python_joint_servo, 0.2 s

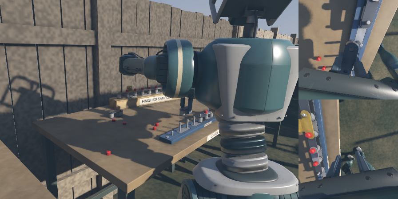R joints 93 49 -93 104 -88 89 85, 458 -217 142, -1 0 -100, -51 -86 1, 40. L joints 87 30 -93 107 -94 86 31, 414 79 97, -1 0 -100, -72 -69 1, 30. Torso joints 419. Base. Camera -619 335 417, 97 -6 -25, -6 -100 3
right.servo_j([1.630, 0.852, -1.628, 1.807, -1.533, 1.555, 1.487])
right.gripper.move(0.040)
left.servo_j([1.512, 0.523, -1.626, 1.864, -1.639, 1.503, 0.541])
left.gripper.move(0.030)
torso.move(0.419)
base.move(0.000, 0.000, 0.000)

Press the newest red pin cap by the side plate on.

right.servo_j([1.630, 0.851, -1.628, 1.806, -1.533, 1.556, 1.486])
left.servo_j([1.511, 0.509, -1.626, 1.877, -1.642, 1.505, 0.569])
left.gripper.move(0.000)
